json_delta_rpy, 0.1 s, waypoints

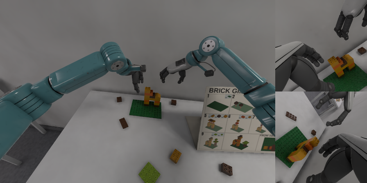R 627 -157 209, 26 -4 -97, 14 99 -1, 64, tips 15 7 124, 21 86 126, 4 86 126. L 573 9 218, -3 -25 -97, -99 16 -1, 57, tips 15 -11 124, 21 -83 126, 4 -82 125. Base. Head 2 42. Camera 160 3 548, 74 3 -67, 4 -100 0

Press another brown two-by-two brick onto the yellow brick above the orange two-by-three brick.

{"right": {"position": {"x": 0.1, "y": -0.2, "z": -1.1}, "rotation": {"roll": 0.0, "pitch": 0.1, "yaw": 0.0}, "thumb": {"thumb_x": -0.8, "thumb_y": 0.0, "thumb_z": -0.1}, "index": {"index_x": 0.0, "index_y": 0.2, "index_z": 0.0}, "middle": {"middle_x": 0.0, "middle_y": 0.2, "middle_z": 0.0}}, "left": {"position": {"x": 0.1, "y": -0.1, "z": -0.4}, "rotation": {"roll": 0.5, "pitch": 0.6, "yaw": 0.4}, "grip": 0.58, "thumb": {"thumb_x": 0.0, "thumb_y": -0.4, "thumb_z": 0.0}, "index": {"index_x": 0.0, "index_y": -0.2, "index_z": 0.0}, "middle": {"middle_x": 0.0, "middle_y": -0.4, "middle_z": 0.9}}, "base": {"forward": 0.0, "left": 0.4, "turn_left": 0.0}, "head": {"pan": 0.1, "tilt": 0.0}}
